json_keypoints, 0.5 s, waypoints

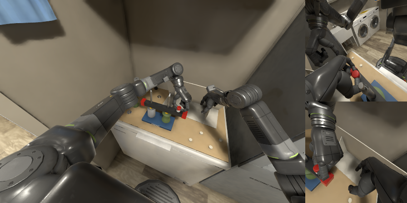R 532 -70 1062, -5 26 -97, 99 17 0, 31, tips 16 15 124, 15 79 125, 6 43 74, -10 40 66, -22 39 59. L 491 49 1033, -25 7 -97, 35 94 -2, 11, tips 17 -29 107, 18 -64 108, 7 -45 63, -10 -43 56, -22 -41 51. Base. Head 23 44. Camera 69 32 1481, 66 29 -70, 40 -92 0
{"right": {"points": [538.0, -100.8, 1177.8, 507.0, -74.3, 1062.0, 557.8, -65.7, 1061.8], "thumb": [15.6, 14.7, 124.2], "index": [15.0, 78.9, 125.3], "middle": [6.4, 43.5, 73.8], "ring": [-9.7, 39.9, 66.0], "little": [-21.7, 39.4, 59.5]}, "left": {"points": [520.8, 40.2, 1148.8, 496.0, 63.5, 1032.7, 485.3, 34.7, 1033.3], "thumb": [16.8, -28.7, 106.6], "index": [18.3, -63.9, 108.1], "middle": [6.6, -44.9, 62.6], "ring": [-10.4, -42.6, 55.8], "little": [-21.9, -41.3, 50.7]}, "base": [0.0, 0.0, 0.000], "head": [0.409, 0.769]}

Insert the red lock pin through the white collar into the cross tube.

{"right": {"points": [538.0, -100.8, 1177.8, 506.9, -74.4, 1062.0, 557.9, -65.7, 1061.8], "thumb": [16.1, 14.6, 124.7], "index": [15.1, 78.6, 125.3], "middle": [6.4, 43.5, 73.9], "little": [-21.6, 39.4, 59.6]}, "left": {"points": [520.7, 40.3, 1147.9, 497.5, 67.9, 1031.7, 483.6, 30.7, 1032.5], "thumb": [16.3, -22.0, 107.1], "index": [17.1, -70.7, 108.2], "middle": [6.6, -44.4, 65.1], "ring": [-10.5, -42.7, 57.3], "little": [-21.7, -41.3, 52.1]}, "base": [0.2, 0.0, 0.000]}
